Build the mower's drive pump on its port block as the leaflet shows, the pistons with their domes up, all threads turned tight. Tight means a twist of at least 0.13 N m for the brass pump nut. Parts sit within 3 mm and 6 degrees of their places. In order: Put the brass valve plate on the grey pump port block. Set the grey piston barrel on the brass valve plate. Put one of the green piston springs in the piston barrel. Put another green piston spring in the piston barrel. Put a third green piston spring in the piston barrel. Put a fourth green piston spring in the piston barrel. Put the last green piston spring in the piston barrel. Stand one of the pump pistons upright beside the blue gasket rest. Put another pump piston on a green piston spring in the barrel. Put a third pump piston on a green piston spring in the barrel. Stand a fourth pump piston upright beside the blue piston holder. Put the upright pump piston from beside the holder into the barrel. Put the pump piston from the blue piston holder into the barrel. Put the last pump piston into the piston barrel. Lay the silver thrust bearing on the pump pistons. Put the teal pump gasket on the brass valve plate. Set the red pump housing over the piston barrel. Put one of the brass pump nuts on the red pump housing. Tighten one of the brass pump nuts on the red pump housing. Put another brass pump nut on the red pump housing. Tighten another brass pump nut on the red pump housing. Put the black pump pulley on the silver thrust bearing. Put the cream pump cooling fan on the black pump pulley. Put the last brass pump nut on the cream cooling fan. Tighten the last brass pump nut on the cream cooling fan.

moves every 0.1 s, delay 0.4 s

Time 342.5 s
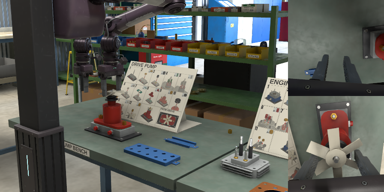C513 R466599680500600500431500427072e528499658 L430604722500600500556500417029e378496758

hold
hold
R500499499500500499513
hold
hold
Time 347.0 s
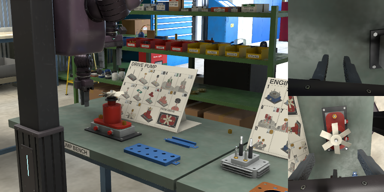C513 R466570680501600500431500427085e527473650 L430624722500600500556500417029e379514758

R500504498 L500505499
hold
hold
hold
R500501499
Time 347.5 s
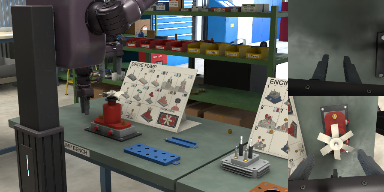C513 R466578680500600500431500427085e527482650 L430632722500600500556500417029e378523758

R501500499500500500460
R507500498500496500460
R515500497501490500460
R529502496501481500460
R541504494500473500468
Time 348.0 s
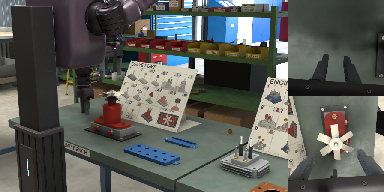C513 R466578680501600500431500427085e527482650 L430632723500600500556500417029e378523758

R548507493500469500500
R549510493500468500500e519503461
R549512493500467500500e515503463
R548513493501466500500e513506465
R548515492501466500500e510508469
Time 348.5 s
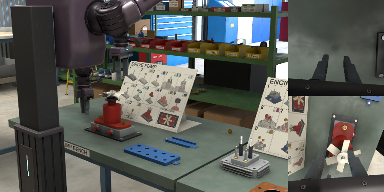C513 R483580678500600500464500407043e536483635 L430632722500600500556500417029e378523758

R548516492500467499500
R547517492500467499500
R547518493501466499500e509518477
R547519493501466499500e510525478
R547520493500466499500e508525482
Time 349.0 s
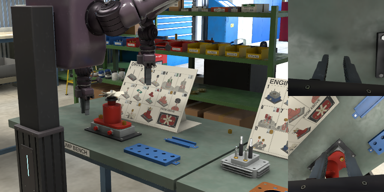C513 R510588674499600500526500403034e543486616 L430632722500600500556500417029e378523758

R546520493500466500500e506524486
R545520494500466500500e505522490
R545521495500466499500e504518494
R545522496501467499500e503517499
R545522497501467499500e502513505
